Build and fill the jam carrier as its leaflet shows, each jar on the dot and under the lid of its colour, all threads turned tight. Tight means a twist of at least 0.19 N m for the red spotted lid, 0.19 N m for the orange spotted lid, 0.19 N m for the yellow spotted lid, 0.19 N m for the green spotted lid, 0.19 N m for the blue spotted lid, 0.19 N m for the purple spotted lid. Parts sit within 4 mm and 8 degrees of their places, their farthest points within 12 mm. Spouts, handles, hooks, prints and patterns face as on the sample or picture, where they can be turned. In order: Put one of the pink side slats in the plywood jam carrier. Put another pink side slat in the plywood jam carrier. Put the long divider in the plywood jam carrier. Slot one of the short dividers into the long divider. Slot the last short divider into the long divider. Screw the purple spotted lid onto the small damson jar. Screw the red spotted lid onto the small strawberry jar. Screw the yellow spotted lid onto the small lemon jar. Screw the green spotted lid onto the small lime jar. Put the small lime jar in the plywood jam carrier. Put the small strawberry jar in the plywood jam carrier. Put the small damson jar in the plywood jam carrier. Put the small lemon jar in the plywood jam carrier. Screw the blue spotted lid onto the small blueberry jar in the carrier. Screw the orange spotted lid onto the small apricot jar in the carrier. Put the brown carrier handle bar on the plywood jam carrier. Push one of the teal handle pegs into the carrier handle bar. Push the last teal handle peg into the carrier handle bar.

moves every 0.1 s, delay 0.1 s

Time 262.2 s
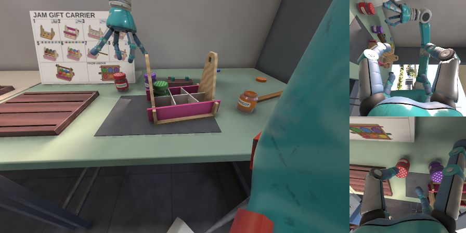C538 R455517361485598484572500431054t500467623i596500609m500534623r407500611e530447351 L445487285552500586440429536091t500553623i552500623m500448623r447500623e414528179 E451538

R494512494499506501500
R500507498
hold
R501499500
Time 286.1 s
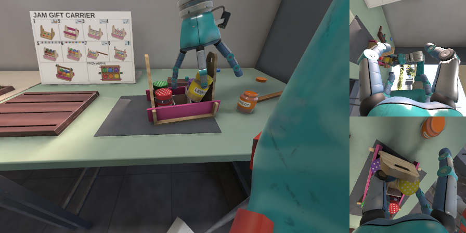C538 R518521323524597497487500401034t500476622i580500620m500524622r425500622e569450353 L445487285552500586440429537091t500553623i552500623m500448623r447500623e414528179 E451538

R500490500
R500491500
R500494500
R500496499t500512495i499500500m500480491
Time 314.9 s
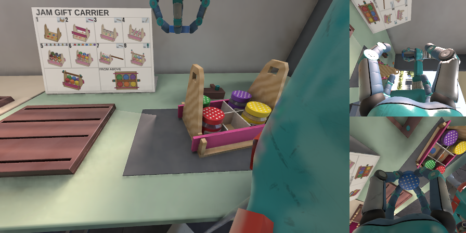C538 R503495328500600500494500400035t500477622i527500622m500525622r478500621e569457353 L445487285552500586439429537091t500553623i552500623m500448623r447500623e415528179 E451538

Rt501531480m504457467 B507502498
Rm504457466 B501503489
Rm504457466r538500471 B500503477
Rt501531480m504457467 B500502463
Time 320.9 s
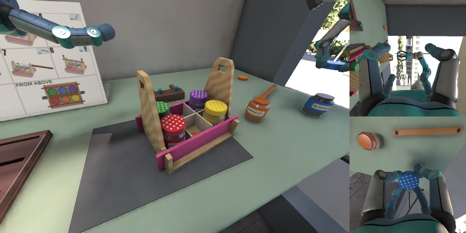C538 R589512319500600500600500501035t500477622i526500622m500525622r478500622e632426272 L474487303583500556461429559091t500553623i552500623m500448623r447500623e401528221 E476538

R523513499500469500500t501531480m506457466r536501476
R516513499500480500500t501531480m506457466
R509511499500489500500t501531480m506457466
R504508500t501531480m506457466r535501476
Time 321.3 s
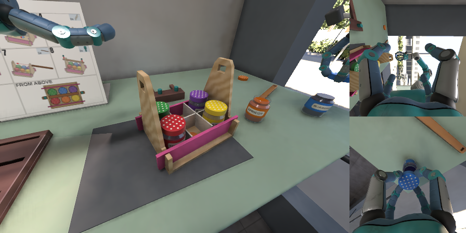C538 R599518319500600500589500546035t500477622i526500622m500525622r478500622e632425270 L474487303583500556461429559091t500553623i552500623m500448623r447500623e401528221 E476538

R501504500500499500500t501531480m506457466r535501476
Rt501531480m506457466r535501476
Rt501531480m506457466r535501476
R500499499t501531480m506457466r535501476
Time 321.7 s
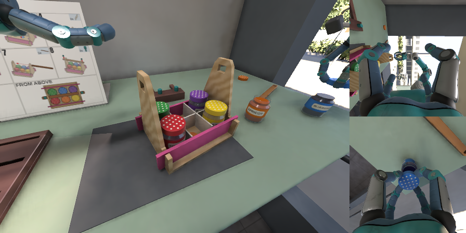C538 R600521320500600500587500550035t500477622i526500622m500525622r478500622e633426271 L474487303583500556461429559091t500553623i552500623m500448623r447500623e401528221 E476538

Rt501531480m506457466r535501476
Rt501531480m506457466
Rt501531480m506457466
R500500500t501531480m507457466r535501477
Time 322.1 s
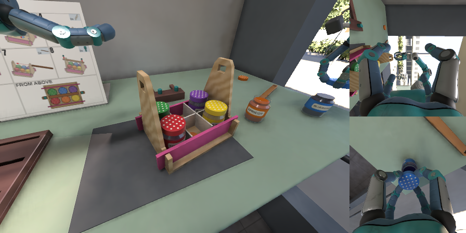C538 R600521319500600500587500550035t500477622i526500622m500525622r478500622e632425271 L474487303583500556461429559091t500553623i552500623m500448623r447500623e401528221 E476538

R500502501500501500500t501531480m507457466r535501477
R499505501499502499500t501531480m507457466r535501477
R498508501499503499500t501531480m507457466r535501477
R498511501499503499500t501531480m507457466r535501477
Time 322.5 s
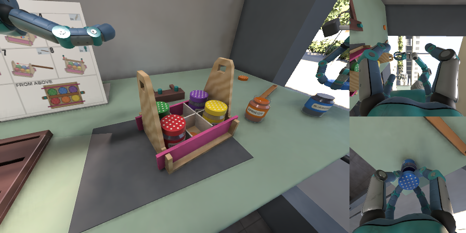C538 R600523320501600499587499549035t500477622i526500622m500525622r478500622e633427272 L474487303583500556461429559091t500553623i552500623m500448623r447500623e401528221 E476538

R499511501499502499500t501531480m507457466r535501477
R500510500499503500500t501531480m507457466r535501477
R500509500500504500500t501531480m507457466r535501477
R500507499500511500500t501531480m507457466r535501477
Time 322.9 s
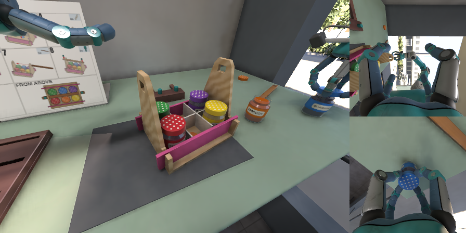C538 R599528320502600498589500545035t500477622i526500622m500525622r478500622e634431276 L474487303583500556461429559091t500553623i552500623m500448623r447500623e401528221 E476538

R501506499500522499500t501531480i457500465m507457466r535501477
R501508498500532499500t501531480m507457466r535501477
R502509498499541500500t501531480i457500466m507457466r535501477
R502510498499546500500t500532479i457500469m500458468r541500466
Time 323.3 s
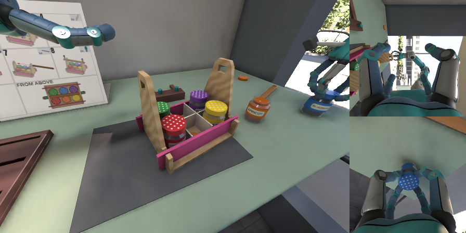C538 R599529321502600499599499516035t500477622i526500621m500525621r477500622e634432277 L474487303583500556461429558091t500553623i552500623m500448623r447500623e401528221 E476538

R502510498499549500500
R502510498499551500500
R503509498498551500500
R503509497498551500500
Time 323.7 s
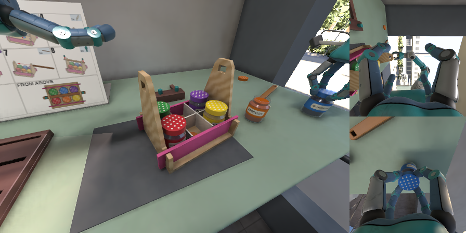C538 R599529321499600499585500448035t500477622i526500621m500525621r478500621e634431277 L474487303583500556461429559091t500553623i552500623m500448623r447500623e401528221 E476538

R502509497498551500500
R502509497498550500500
R502509498498550500500e503506502
R502509497499551501500
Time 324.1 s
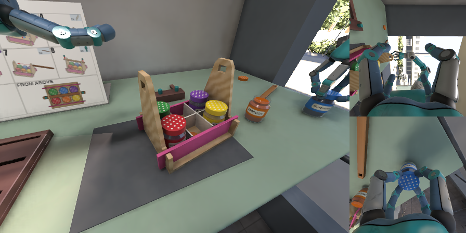C538 R599529321498600500527500404035t500477622i526500621m500525621r478500621e633430277 L474487303583500556461429559091t500553623i552500623m500448623r447500623e401528221 E476538

R501509497499550501500
R501509497498551501500
R501509498499551501500
R501508497499551500500
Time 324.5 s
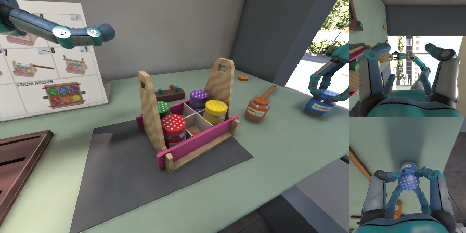C538 R600529321498600502454500411035t500477622i526500621m500525621r478500621e633429276 L474487303583500556461429558091t500553623i552500623m500448623r447500623e401528221 E476538

R501508497499551501500
R501508498499551501500
R501508498499551501500
R500508498499550501500
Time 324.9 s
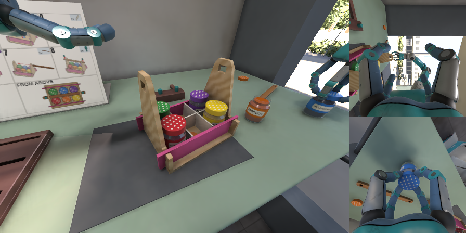C538 R600529321499600503406500467035t500477622i526500621m500525621r478500621e633428276 L474487303583500556461429559091t500553623i552500623m500448623r447500623e401528221 E476538

R500508498500548500500
R500508498500542500500
R500508498500531501500
R501508498500519501500
